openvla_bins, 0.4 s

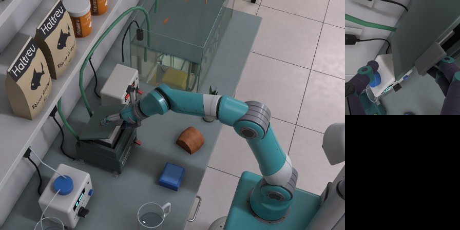R -186 27 1534, -69 32 65, 70 5 72, 64, tips 0 -40 122, 10 40 123, -10 38 123. Camera 1526, 4 -57 -82

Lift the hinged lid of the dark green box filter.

89 99 102 176 104 106 152 128 128 128 128 127 129 128 128 128
